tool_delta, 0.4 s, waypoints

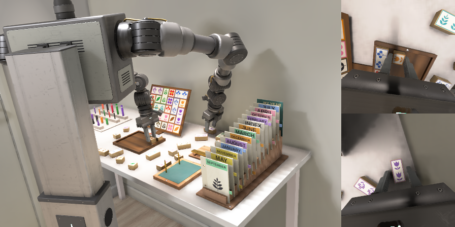R 142 617 1477, -15 91 38, 76 -13 63, 45. L -163 614 1401, 7 99 -7, -69 0 -73, 30. Base. Camera 1452, -4 33 94, 99 11 0

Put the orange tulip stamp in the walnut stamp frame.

R498499507500500500477 L503501504500500500515 B500500500
